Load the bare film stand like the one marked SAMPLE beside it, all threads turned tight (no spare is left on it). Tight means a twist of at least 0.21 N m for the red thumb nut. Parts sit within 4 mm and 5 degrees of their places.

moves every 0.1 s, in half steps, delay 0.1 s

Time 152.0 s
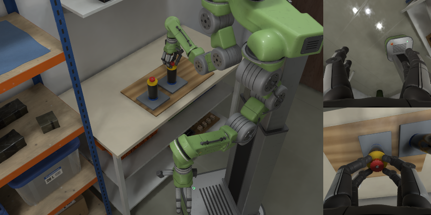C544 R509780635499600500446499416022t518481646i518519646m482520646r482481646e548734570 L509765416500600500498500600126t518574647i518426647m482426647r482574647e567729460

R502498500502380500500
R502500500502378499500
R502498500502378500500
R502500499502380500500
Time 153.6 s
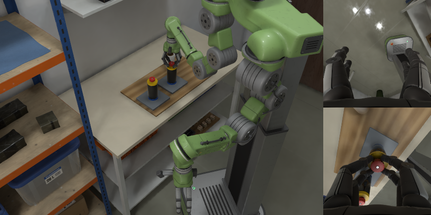C544 R509780635499600500594501467014t518485646i518515646m482517646r482486647e547741572 L509765416500600500498500600126t518574647i518426647m482426647r482574647e567729460

R500498498500548500500e500502500 Le500498500
R500498500498580500500i500501500m500496500
R502498500498606500500t500503499i500495498m500495499r500506498
R502498499498618500500t500511495i500483492m500483493r500518492
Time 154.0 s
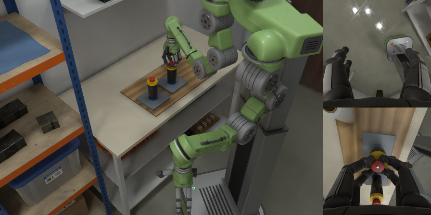C544 R509780635499600499566500424011t518487646i518514646m482515647r482488646e547740572 L509765416500600500497500600126t518574647i518426647m482426647r482574647e567729460

R500500498500620500500t500517491i500473486m500474486r500526485
R500498498500622500500t500515493i500478489m500478489r500522488
R500496498500622502500t500510495i500482492m500484492r500518491
R500496500500620502500t500509496i500484493m500486493r500516492e500486498
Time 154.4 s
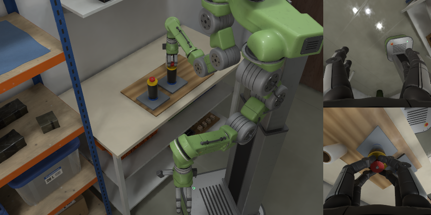C544 R509781635499600500473500404002t519491644i518509645m482510644r482491645e548736570 L510765416500600500498500600126t518574647i518426647m482426647r482574647e567729460

R500496500498614500500t500508496i500485493m500487493
R500496500498588500500t499507497i500486494m500488495r500515493
R500496500500560500500i500487494r500514493
R500496500500544500500m500489495
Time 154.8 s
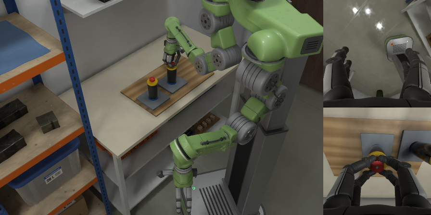C544 R509781635499600500427499432003t519491645i518510645m482510645r482491645e548733570 L510765416500600500498500600126t518574647i518426647m482426647r482574647e567729460

R500496500500540502500t500506497i500488494m500489495r500513494
R500498500500538502500i500488495m500490495r500513494
R500498500500538500500i500489495r500512494
R500496500500540500500m500491496r500512495
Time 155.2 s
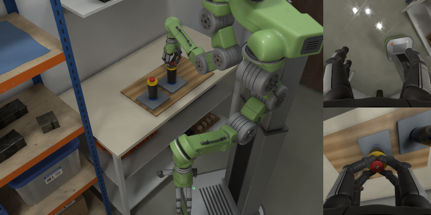C544 R509781635499600500409499459003t519490645i518509645m482510645r482490645e548732570 L510765416500600500498500600126t518574647i518426647m482426647r482574647e567729460

R500496500500540500500
R500498500500540500500
R500498500500540500500
R500496500500540502500
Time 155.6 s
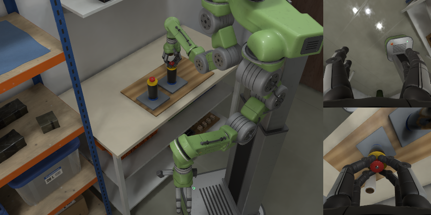C544 R509781635499600500401499484003t519490645i518509645m482510645r482490645e548730570 L510765416500600500498500600126t518574647i518426647m482426647r482574647e567729460

R500498500500544502500
R500498500498572500500e500494500
R500498500498596500500
R500498500500584500500
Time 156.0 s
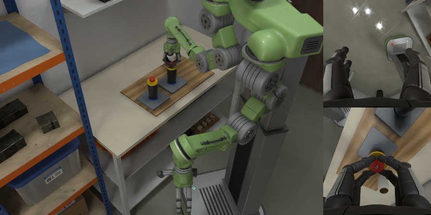C544 R509781635499600500406499533003t519490645i518509645m482510645r482490645e548729570 L510765416500600500498500600126t518574647i518426647m482426647r482574647e567729460

R500496500500558502500
R500496500500544502500
R500498500500540500500
R500498500500540500500
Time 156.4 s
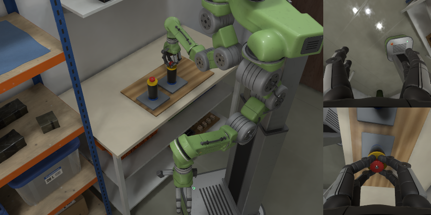C544 R509781635499600500427499568003t519490645i518509645m482510645r482490645e548727569 L510765416500600500498500600126t518574647i518426647m482426647r482574647e567729460

R500496500500544502500
R500498500498572501500
R500498500498596500500
R500498500500584500500r500513494
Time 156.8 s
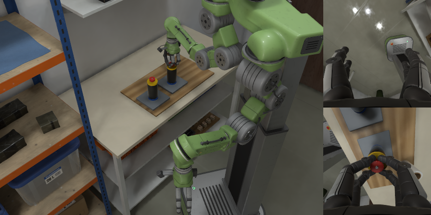C544 R509781635499600500465500594003t519490645i518509645m482510645r482490645e548724569 L510765416500600500498500600126t518574647i518426647m482426647r482574647e567729460

R500498500500558500500
R500496500500544502500
R500496500500540502500
R500498500500540500500m500490495
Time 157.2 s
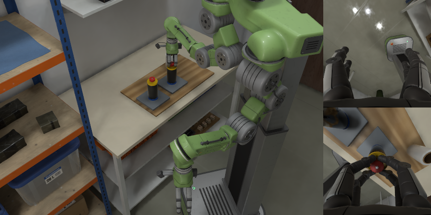C544 R509781635499600500502500600002t519491644i518509645m482510645r482490645e549722569 L510765416500600500498500600126t518574647i518426647m482426647r482574647e567729460

R500498500500546500500
R500496500500572500500
R500498500500602502500i500489495
R500498500500616502500r500513494
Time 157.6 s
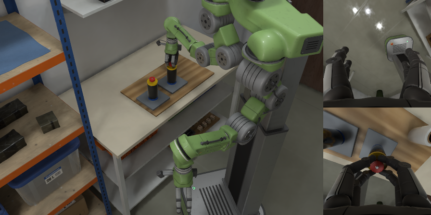C544 R509781635499600500552501586002t519491644i518509645m482510644r482490645e549719569 L510765416500600500498500600126t518574647i518426647m482426647r482574647e567729460

R500496500498620500500i500488495
R500498500498622500500m500489495
R500498500500614500500i500488494r500514493
R500496500500572500500r500514494
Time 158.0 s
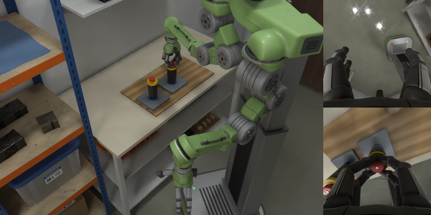C544 R509781635499600500599501517002t519491644i518509645m482510644r482491645e549718569 L510765416500600500498500600126t518574647i518426647m482426647r482574647e567729460

R500496500500528500500
Rt499506497
hold
hold
R500496500500496500500t499502499i500493497m500494497r500508496
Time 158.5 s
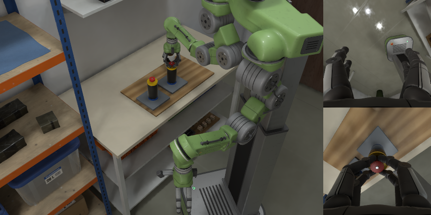C544 R509781635499600500600501504002t519491644i518509645m482510644r482491645e549718569 L510765416500600500498500600126t518574647i518426647m482426647r482574647e567729460

R500496500500490500500t499495501i500502500m500502500r500498499
R500498500500472500500t499490502i500509502m500508502r500491501
R500498500501452502500t500490502i500510501m500509502r500490501
R502498500502422500500t500491502i500509501m500509502r500490502
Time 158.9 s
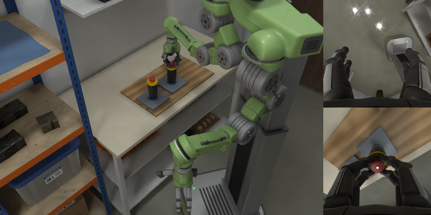C544 R508780635499600500597501523017t518483646i518516646m482515646r482485646e549719569 L510766416500600500497500600126t518574647i518426647m482426647r482574647e567729460

R504500501500396500500t500497501m500507502r500495501
R504500501500384500500i500501500m500503500r500499500
R504500499502382500500t500501500i500499500m500499500
R502500499502382500500r500501500
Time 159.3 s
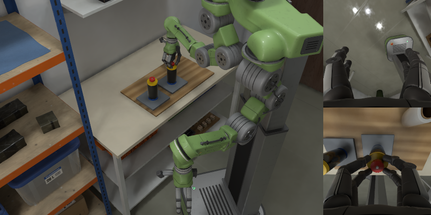C544 R509780635499600500551501586025t518480647i518521646m482521647r482480646e549722569 L509765416500600500498500600126t518574647i518426647m482426647r482574647e567729460

R500500500502384500500
R500500500502382500500
R502500499502382500500
R502500500502382499500
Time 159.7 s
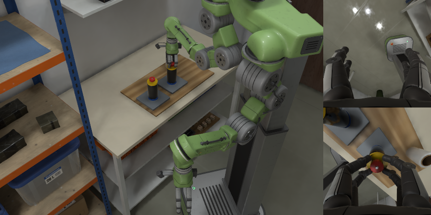C544 R509780635498600500469499595024t518480647i518520646m482519647r482481647e549726569 L509766416500600500498500600126t518574647i518426647m482426647r482574647e567729460

R502500500500384498500
R502500500500384500500
R502500500500382500500
R502498500502382500500
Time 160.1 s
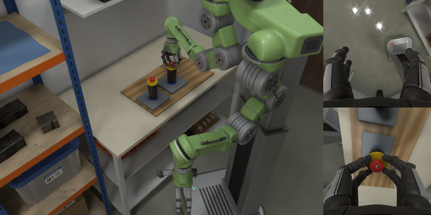C544 R509780635499600500404499528023t518480647i518520646m482519647r482481647e548729570 L509765416500600500498500600126t518574647i518426647m482426647r482574647e567729460

R502498499502382500500
R502500499502384500500
R502500500502384500500
R500500500500384500500
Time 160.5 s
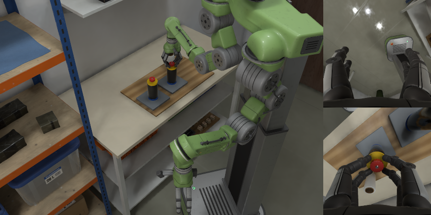C544 R509780635499600500410499456023t518480647i518520646m482519647r482481647e548732570 L509765416500600500498500600126t518574647i518426647m482426647r482574647e567729460

R500500500500382500500
R502500500502382500500
R502500499502382500500
R502498499502382500500
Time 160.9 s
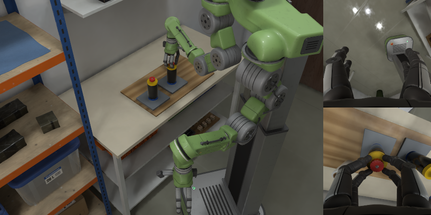C544 R509780635499600500474499403023t518481647i518520646m482519647r482481647e548736571 L509765416500600500498500600126t518574647i518426647m482426647r482574647e567729460

R502500500502382500500
R502500500502384500500
R502500500502384500500
R500498500502382500500
